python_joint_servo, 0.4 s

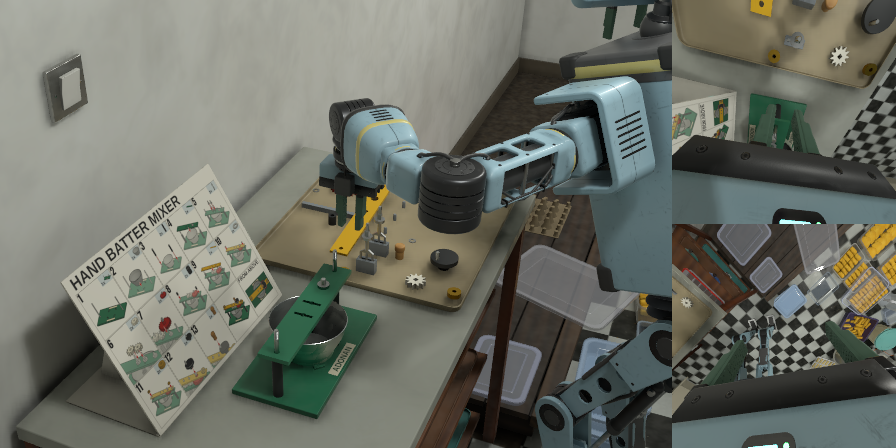R joints 10 126 26 117 126 -83 37, 382 -347 346, 0 0 -100, 0 -100 0, 110. L joints 88 98 -67 115 -88 88 -45, 341 523 178, 0 2 -100, -89 -45 0, 24. Torso joints 442. Base. Camera -730 1453 1067, 65 -54 -53, -64 -77 1
right.servo_j([0.181, 2.206, 0.449, 2.044, 2.202, -1.441, 0.645])
right.gripper.move(0.110)
left.servo_j([1.538, 1.707, -1.164, 2.009, -1.540, 1.544, -0.791])
left.gripper.move(0.024)
torso.move(0.442)
base.move(0.000, 0.000, 0.000)

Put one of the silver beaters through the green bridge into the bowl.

right.servo_j([0.183, 2.205, 0.450, 2.045, 2.203, -1.441, 0.646])
left.servo_j([1.510, 1.494, -1.127, 2.058, -1.608, 1.595, -0.558])
